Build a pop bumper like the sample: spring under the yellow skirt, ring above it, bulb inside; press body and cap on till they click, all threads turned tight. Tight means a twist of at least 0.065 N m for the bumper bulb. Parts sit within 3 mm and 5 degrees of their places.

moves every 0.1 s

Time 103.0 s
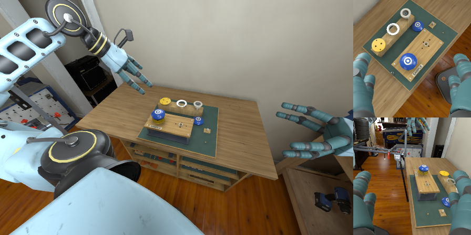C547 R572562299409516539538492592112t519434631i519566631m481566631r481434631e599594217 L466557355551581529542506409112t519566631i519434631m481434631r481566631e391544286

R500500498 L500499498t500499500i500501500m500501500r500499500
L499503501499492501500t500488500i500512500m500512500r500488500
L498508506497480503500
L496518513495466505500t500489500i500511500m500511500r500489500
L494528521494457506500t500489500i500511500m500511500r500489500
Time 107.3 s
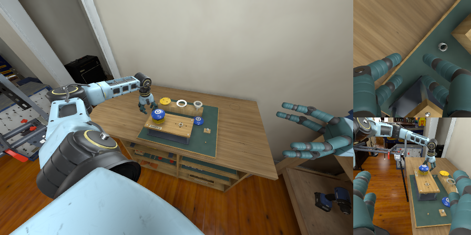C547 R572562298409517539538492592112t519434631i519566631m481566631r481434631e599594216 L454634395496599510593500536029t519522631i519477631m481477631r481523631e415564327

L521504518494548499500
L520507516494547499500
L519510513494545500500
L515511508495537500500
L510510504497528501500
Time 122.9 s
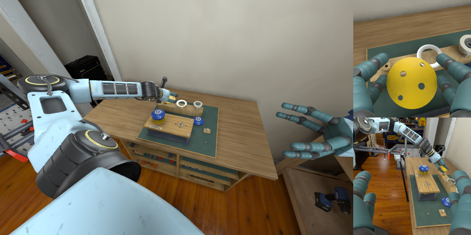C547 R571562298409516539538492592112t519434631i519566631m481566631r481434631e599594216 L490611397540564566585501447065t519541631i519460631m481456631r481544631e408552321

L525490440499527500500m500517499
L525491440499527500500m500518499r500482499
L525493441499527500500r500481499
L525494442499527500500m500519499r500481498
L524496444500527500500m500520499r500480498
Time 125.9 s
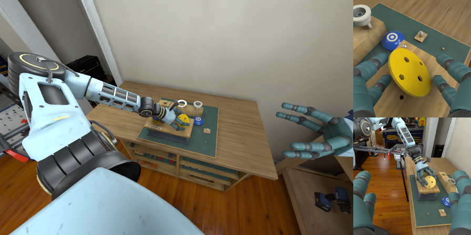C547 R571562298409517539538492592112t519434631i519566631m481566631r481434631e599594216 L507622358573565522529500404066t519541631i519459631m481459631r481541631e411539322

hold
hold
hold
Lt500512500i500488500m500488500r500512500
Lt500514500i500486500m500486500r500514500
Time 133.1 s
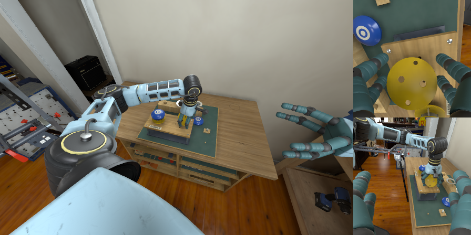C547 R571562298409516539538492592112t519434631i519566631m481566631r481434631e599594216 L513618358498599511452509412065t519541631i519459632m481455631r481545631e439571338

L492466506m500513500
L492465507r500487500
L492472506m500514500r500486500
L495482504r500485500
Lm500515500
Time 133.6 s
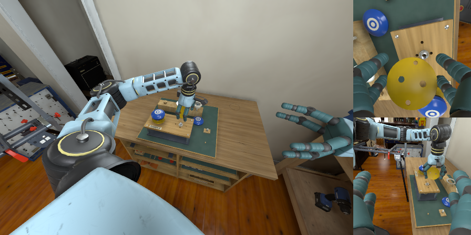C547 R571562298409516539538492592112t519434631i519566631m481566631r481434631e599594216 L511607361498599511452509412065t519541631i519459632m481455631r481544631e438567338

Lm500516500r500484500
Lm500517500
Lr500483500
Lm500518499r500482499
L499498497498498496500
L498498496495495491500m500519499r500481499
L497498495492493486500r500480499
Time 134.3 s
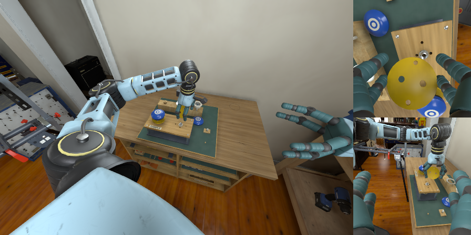C547 R571562298409516539538492592112t519434631i519566631m481566631r481434631e599594216 L511607360501600509454508411065t519541631i519459632m481456631r481544631e437567338

L496499495491491482500m500520499
L496500494490490481500m500520498r500479498
L496500495491490480500m500521498
L496501495491490479500m500522498r500478498
L496502495492490479500
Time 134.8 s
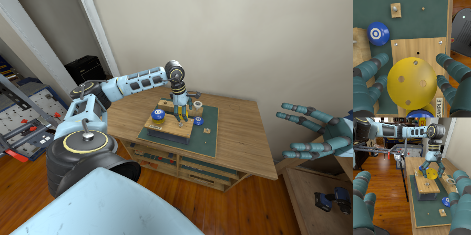C547 R571562298409516539538492592112t519434631i519566631m481566631r481434631e599594216 L510607358526597498468507405065t519541631i519459632m481456631r481544631e424565333

L496502496492490479500m500523498r500477498
L496503496492490479500
L495504497493490478500m500524497r500476497
L495504497494490478500r500475497
L495504498495491481500m500525497
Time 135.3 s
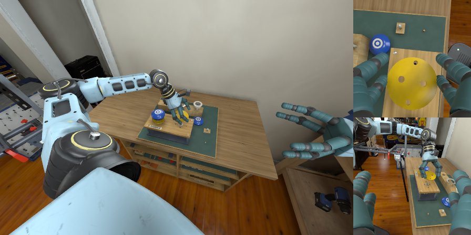C547 R571562298409516539538492592112t519434631i519566631m481566631r481434631e599594216 L509608357553584494483503401065t519541631i519459632m481456631r481544631e412557325

L496504498496492484500r500474497
L498503499497495489500m500526497
Lr500473497
Lm500527496r500473496
Lr500472496
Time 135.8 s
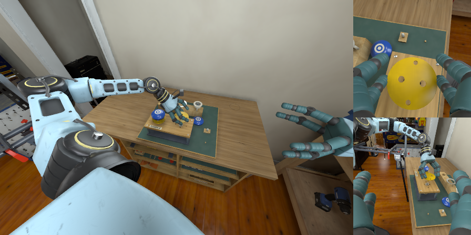C547 R571562298409516539538492592112t519434631i519566631m481566631r481434631e599594216 L509609357566575495490501400065t519541631i519459632m481456631r481544631e408553321

Lm500528496
L499499498r500471496
Lm500529496r500471496
L499500498r500470495
L500504499m500530495
L500508499r500469495
L500513499m500531495
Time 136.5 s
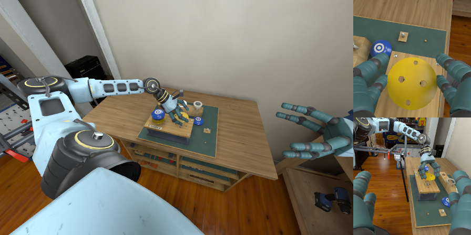C547 R571562298409517539538492592112t519434631i519566631m481566631r481434631e599594216 L509611357566575495490501400065t519541631i519459632m481456631r481544631e408553321

L500516498r500468494
L500517498501500500500
L499517498m500532494
L499517498m500533494r500467494
L499516498
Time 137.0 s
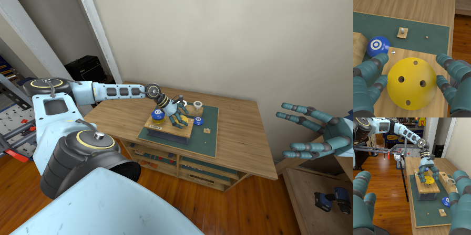C547 R571562298409517539538492592112t519434631i519566631m481566631r481434631e599594216 L508617357566575495490502400065t519541631i519459632m481456631r481544631e409555322

L500514499m500534494r500466494
L500510499m500534493r500466493
Lm500535493
Lr500465493
hold
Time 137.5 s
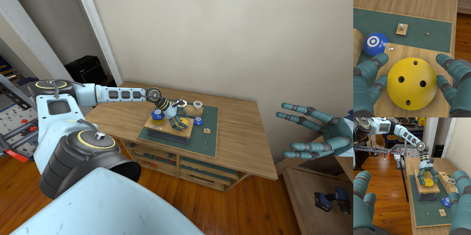C547 R571562298409517539538492592112t519434631i519566631m481566631r481434631e599594216 L508622357566575495490502400065t519541631i519459632m481456631r481544631e409556323

Lm500536492r500464492
hold
Lt500506500i500494500m500532495r500468495
Lt500514500i500486500m500523500r500477500
Lm500521500r500479500
Lm500519501r500481501
Lm500517501r500483501
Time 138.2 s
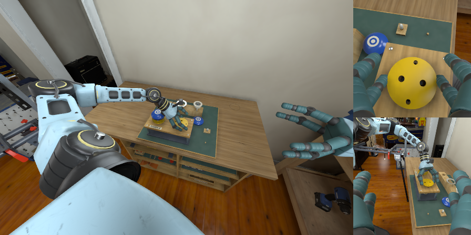C547 R571562298409516539538492592112t519434631i519566631m481566631r481434631e599594216 L508622357566575495490502400091t519554631i519447632m481456632r481544632e409556323

Lm500515501r500485501
Lm500513501r500487501
Lm500511500r500489500
Lm500509500r500491500
Lm500507500r500493500
Lm500505500r500495500
Lm500503500r500497500
Lm500501500r500499500
Lm500500499r500500499
Lm500498499r500502499
Lm500496499r500503499
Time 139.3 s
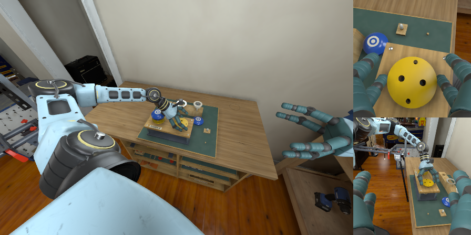C547 R571562298409516539538492592112t519434631i519566631m481566631r481434631e599594216 L508622357566575495490502400093t519555631i519446632m481454632r481546632e409556323

Lm500495499r500505499
Lm500493499r500507499
Lm500494499
Lr500505500
Lr500503500
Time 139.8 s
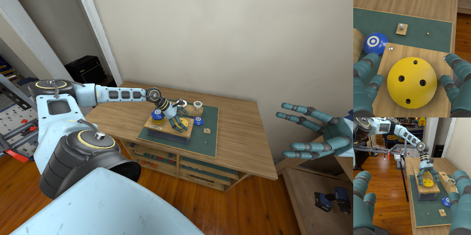C547 R571562298409516539538492592112t519434631i519566631m481566631r481434631e599594216 L508622357566575495490502400093t519555631i519446632m481446631r481554631e409556323

L500498499
L500491499m500499500
L500482500500499500500t500497500i500503500m500503500r500497500
L500477507500494500500i500504501m500505501r500496501
L501477517500487500500i500502500m500503500r500498500
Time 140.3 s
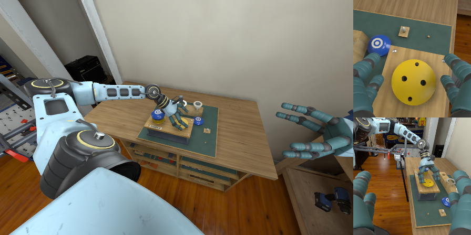C547 R571562298409516539538492592112t519434631i519566631m481566631r481434631e599594216 L508617359566575497494502400088t519552631i519448632m481448631r481553632e409555322

L502483533500481500500t500498500i500503500m500504500r500497500
L503489548500477500500t500499500i500500499m500499500r500499499
L503496559499475500500t500497500i500503500m500504500r500497500
L503500566499474500500t500501500i500499500m500498500r500500499
L503504569500474500500t500501500i500499500r500501500
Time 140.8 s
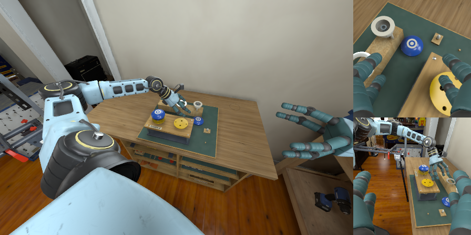C547 R571562298409517539538492592112t519434631i519566631m481566631r481434631e599594216 L510614380564575516525500403085t519551631i519450632m481450631r481550631e412559325

L503506570500474500500
L503510568500473500500
L502512563500473500500
L502514551501475500500e529515514
L501514537501479501500e524510511
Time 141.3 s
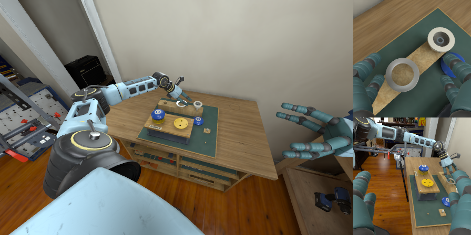C547 R571562298409517539538493592112t519434631i519566631m481566631r481434631e599594216 L510618406554576536556499417087t519552631i519449632m481448631r481552631e424569332

L501509521502485501500e516507507
L500505509
hold
hold
hold
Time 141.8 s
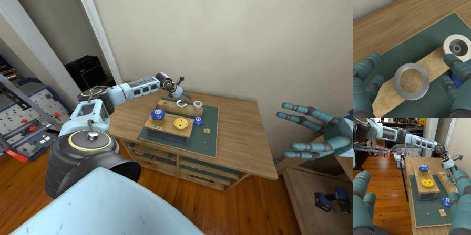C547 R571562298409517539538492592112t519434631i519566631m481566631r481434631e599594216 L510620410550576542564500424087t519552631i519449632m481448631r481552631e428570333

hold
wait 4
L500508499
L500518499500500499500
L500524499
L500523499
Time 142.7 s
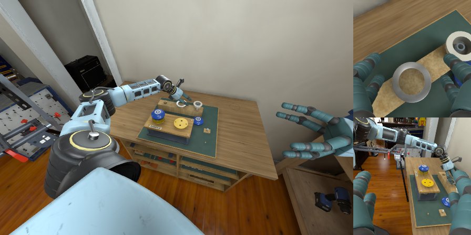C547 R571562298409517539538492592112t519434631i519566631m481566631r481434631e599594216 L511624410550575542564500424087t519552631i519449632m481448631r481552631e428572333

L500515499
hold
L500502498
Lt500495500i500505500m500505500r500495500
Lt500489500i500511500m500511500r500489500
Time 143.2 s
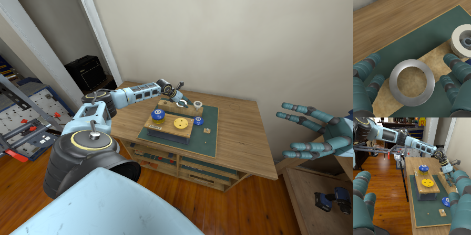C547 R571562298409517539538492592112t519434631i519566631m481566631r481434631e599594216 L511629410551575542564500424086t519551631i519449632m481449631r481551631e429573333

Lt500489500m500511500r500489500
Lt500489500i500510500m500511500r500489500
Lt500499500i500502500m500503500r500497500
Lt500496500i500507500m500508500r500492500
Lt500494499i500511499m500513499r500487499
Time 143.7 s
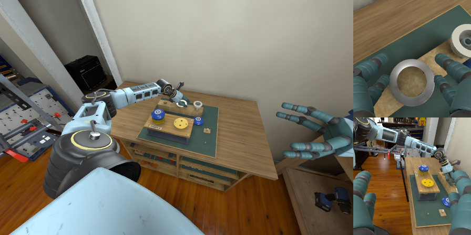C547 R571562298409517539538492592112t519434631i519566631m481566631r481434631e599594216 L511629410550575542564500424063t519540631i519460632m481458631r481542631e429573333

Lt500493499i500512499m500514499r500486499
Lt500495499
Lt500502501i500496500m500505500r500495500
Lm500506499
Lm500507499r500493499
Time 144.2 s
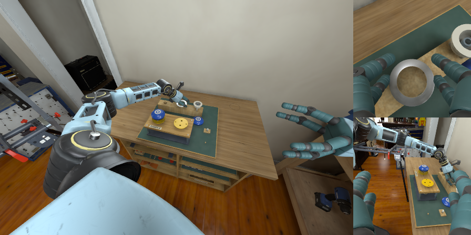C547 R571562298409517539538492592112t519434631i519566631m481566631r481434631e599594216 L511629410551575542564500424052t519535631i519467631m481459631r481541631e429573333

Lt500501500m500508499r500492499
Lm500509499r500491499
Lm500510500r500490500
Lm500511500
Lm500512500r500489499
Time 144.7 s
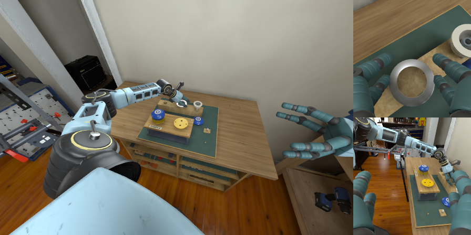C547 R571562298409517539538492592112t519434631i519566631m481566631r481434631e599594216 L511629410550575542564500424056t519536631i519464631m481459631r481541631e429573333

L500493498m500513499r500488499
L500483498m500513499r500487499
L500472499m500514499r500486499
L500464499m500515499r500485499
L500462495m500516499
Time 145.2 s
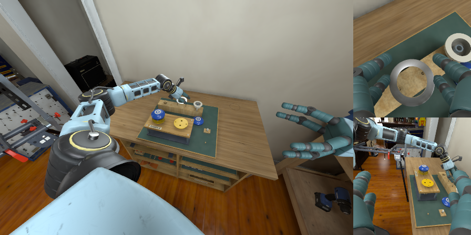C547 R571562298409516539538492592112t519434631i519566631m481566631r481434631e599594216 L511620410550575542565500424056t519536631i519464631m481460631r481540631e428571333

L499463488m500517498r500484498
L499465475499500500500r500483498
L498467459m500518498r500482498
L497470446m500519498r500481498
L496473438499501501500
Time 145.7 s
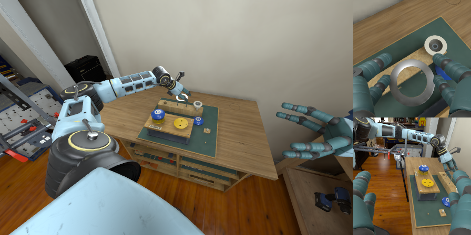C547 R571562298409516539538492592112t519434631i519566631m481566631r481434631e599594216 L510607397550575542565499424056t519536631i519464631m481460631r481540631e421564330

L496476434m500520497r500480497
L497479432m500521497r500479497
L497482432498500500500m500522497r500478497
L497485431m500523497r500477497
L497490436m500523496r500477496
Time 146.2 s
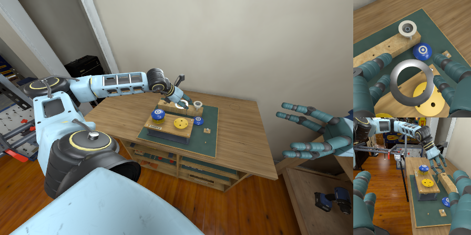C547 R571562298409516539538492592112t519434631i519566631m481566631r481434631e599594216 L508599371550576542565499424056t519536631i519464631m481460631r481540631e410554323

L498496446m500524496r500476496
L498500462m500525496r500475496
L499502478498501501500
Lm500526495r500474495
Lm500527495r500473495
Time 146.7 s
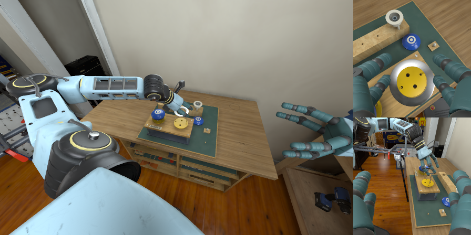C547 R572562298409516539538492592112t519434631i519566631m481566631r481434631e599594217 L508599360550577540564498423056t519536631i519464631m481460631r481540631e406550319

L500499498500500500500
Lm500528495r500472495
Lm500529494r500471494
hold
Lm500530494r500470494
L500501499r500469494
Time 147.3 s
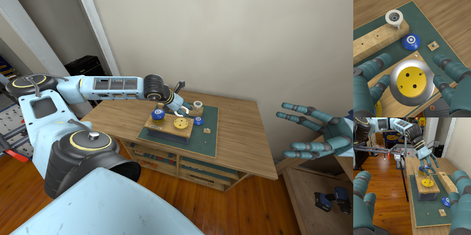C547 R571562298409516539538492592112t519434631i519566631m481566631r481434631e599594216 L508599360550577540564498424056t519536631i519464631m481460631r481540631e406550319

L500502499m500531493r500469493
L500504499m500532493r500468493
L500505499r500467493
L500507499m500533492
L500508499m500534492r500466492
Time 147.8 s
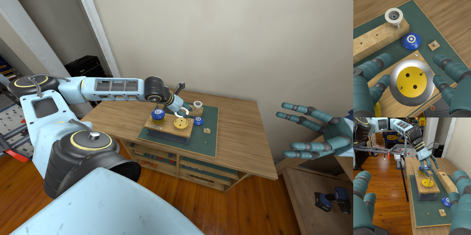C547 R571562298409516539538492592112t519434631i519566631m481566631r481434631e599594216 L508602360550577540564498424056t519536631i519464631m481460631r481540631e407551319

L500507498
Lm500535491r500465492
Lm500536491r500464491
hold
L499500499m500537490r500463491
Lr500463490
Lm500538490r500462490
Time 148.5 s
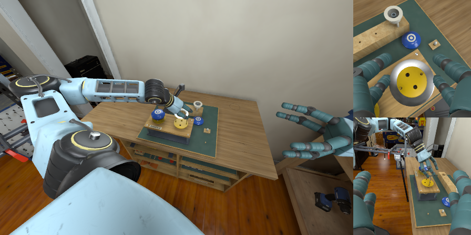C547 R571562298409516539538492592112t519434631i519566631m481566631r481434631e599594216 L508603360550577540564498424056t519536631i519464631m481460631r481540631e407551320

Lm500539489
L500501499r500461489
L500506499m500540489r500460489
L500511499
L500516498m500541488r500459488
L500520498
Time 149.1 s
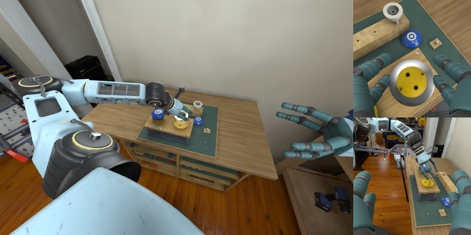C547 R571562298409516539538492592112t519434631i519566631m481566631r481434631e599594216 L508607360550577540564498424056t519536631i519464631m481460631r481539631e407552320

L499523498
L499523498m500542488r500458488
L499520498
L500515499m500543487r500457487
L500508499
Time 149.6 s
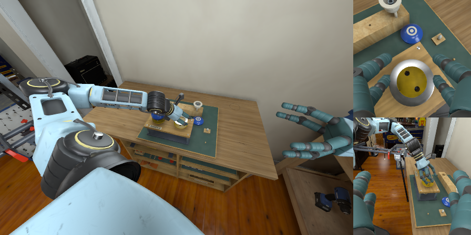C547 R571562298409517539538492592112t519434631i519566631m481566631r481434631e599594216 L508615360550577540564498424056t519536631i519464631m481460631r481539631e408554321

hold
hold
hold
Lt500507500i500493500m500538491r500463491
Lt500515500i500484500m500529496r500471496
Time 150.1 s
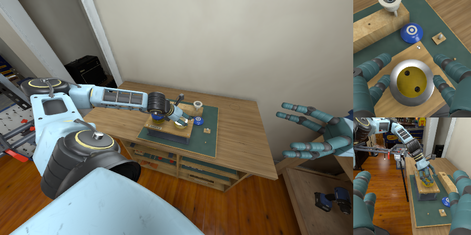C547 R571562298409516539538492592112t519434631i519566631m481566631r481434631e599594216 L508616360550577540564498424062t519539631i519461631m481460631r481539631e408554321

Lm500527497r500473497
Lm500525498r500475498
Lm500523498r500477498
Lm500521499r500479499
Lm500519499r500481499
Lm500517499r500484499
Lm500515499r500486499
Lm500513499r500488499
Lm500511499r500490499
Lm500509499r500492499
Lm500506499r500494499
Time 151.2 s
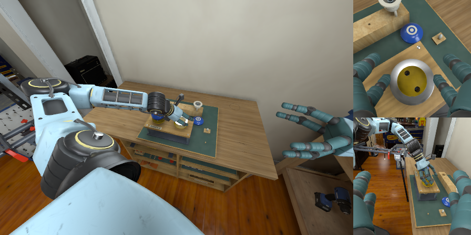C547 R571562298409516539538492592112t519434631i519566631m481566631r481434631e599594216 L508616360550577540564498424086t519551631i519448631m481460633r481541633e408554321

Lm500504499r500496499
Lm500502500r500498500
Lm500500499r500500499
Lm500498500r500501500
Lm500497500r500503500
Lm500495500r500504500
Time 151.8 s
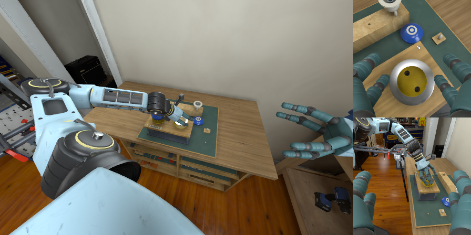C547 R571562298409516539538492592112t519434631i519566631m481566631r481434631e599594216 L508616360550577540564498424086t519551631i519448631m481457632r481543632e408554321

Lm500493499r500507499
Lm500493499r500507499
Lm500494499
hold
Lr500502500
hold
L500498498
